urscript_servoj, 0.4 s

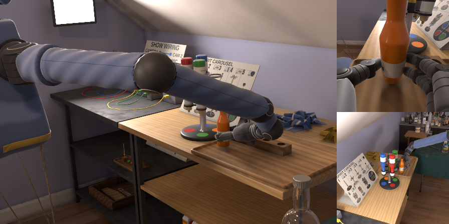R joints 100 73 -126 78 -31 77 125, 713 -555 65, 4 95 -32, 100 -4 -1, 42, tips 0 -32 176, 15 33 178, -15 32 178. Torso joints 580. Base. Camera -441 -1864 663, 54 79 -27, 82 -58 -6
servoj([1.7380, 1.2795, -2.2020, 1.3527, -0.5415, 1.3439, 2.1855])
rq_move(184)
set_thumb([0.000, -0.032, 0.176])
set_index([0.015, 0.033, 0.178])
set_middle([-0.015, 0.032, 0.178])
set_torso([0.580])
set_base([0.000, 0.000, 0.0000])

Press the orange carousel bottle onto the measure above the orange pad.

servoj([1.7830, 1.2830, -2.2364, 1.3623, -0.5326, 1.3494, 2.2039])
rq_move(209)
set_thumb([0.000, -0.020, 0.173])
set_index([0.015, 0.022, 0.176])
set_middle([-0.015, 0.023, 0.176])
